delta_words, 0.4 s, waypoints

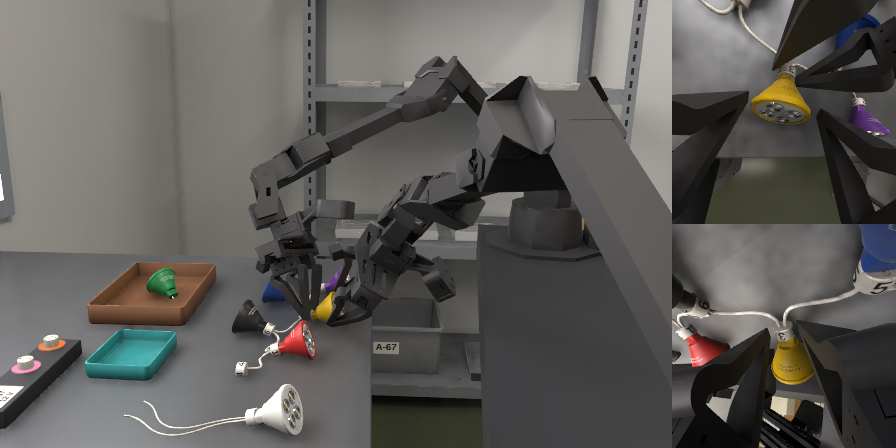R -35 337 829, 35 87 -36, 30 26 92, 27. L 6 327 820, -50 81 31, 13 -28 95, 66. Camera 355, 0 24 97, 100 -1 0

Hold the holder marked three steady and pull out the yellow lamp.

R down 1 away 2 tipaway 0 close 21 L left 1 tipaway 0 close 27
